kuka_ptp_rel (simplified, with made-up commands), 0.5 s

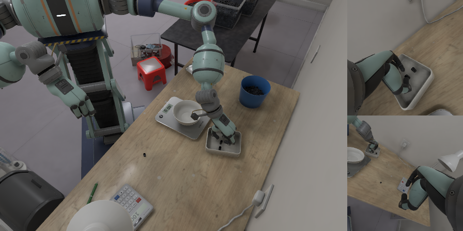R joints 86 21 -73 106 -115 78 -137, 519 52 283, 0 0 -100, 76 65 0, 14, tips 17 26 106, 17 68 108, 6 43 74, -10 40 66. L joints 83 66 -112 84 46 -49 86, 577 530 25, 0 0 -100, -75 -67 0, 12, tips 18 -28 107, 17 -66 108, 6 -43 74, -10 -41 65. Torso joints 420. Camera 1041 231 866, -60 13 -79, 22 97 -1

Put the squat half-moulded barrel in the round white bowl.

R: PTP_REL {A1 -0.10, A2 -0.01, A3 -0.05, A4 -0.12, A5 -0.06, A6 -0.10, A7 -0.09}
L: PTP_REL {A1 5.41, A2 3.90, A3 -1.05, A4 9.71, A5 5.24, A6 8.61, A7 -23.91}
L: GRIP(11.4)
